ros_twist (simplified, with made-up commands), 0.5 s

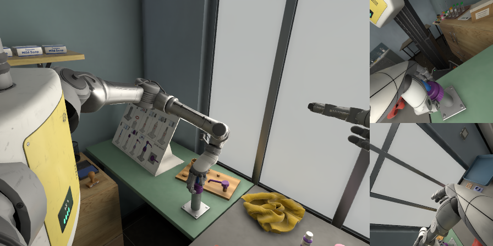R 606 -79 1451, -3 100 -9, 91 -1 -41, 104, tips 9 -10 133, 25 112 135, 7 113 135, -11 113 131. L 506 342 975, 0 0 -100, 83 56 0, 48, tips 13 -19 134, 25 -83 136, 6 -83 136, -11 -47 60. Base. Camera 238 -372 1598, 25 88 -41, 97 -26 4

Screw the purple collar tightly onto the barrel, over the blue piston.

right_twist: {linear: {x: 0.001, y: -0.001, z: 0.000}, angular: {x: 0.00, y: 0.00, z: 0.00}}
right_gripper: {position: 0.104}
right_thumb: {thumb_x: 0.000, thumb_y: 0.000, thumb_z: 0.000}
right_index: {index_x: 0.000, index_y: 0.000, index_z: 0.000}
right_middle: {middle_x: 0.000, middle_y: 0.000, middle_z: 0.000}
right_ring: {ring_x: 0.000, ring_y: 0.000, ring_z: 0.000}
left_twist: {linear: {x: -0.002, y: 0.001, z: -0.001}, angular: {x: 0.00, y: 0.01, z: 1.10}}
left_gripper: {position: 0.052}
left_thumb: {thumb_x: 0.000, thumb_y: 0.002, thumb_z: 0.000}
left_index: {index_x: 0.000, index_y: 0.000, index_z: 0.000}
left_middle: {middle_x: 0.002, middle_y: 0.000, middle_z: 0.000}
left_ring: {ring_x: 0.000, ring_y: 0.005, ring_z: 0.017}
cmd_vel: {linear: {x: 0.000, y: 0.000}, angular: {z: 0.000}}
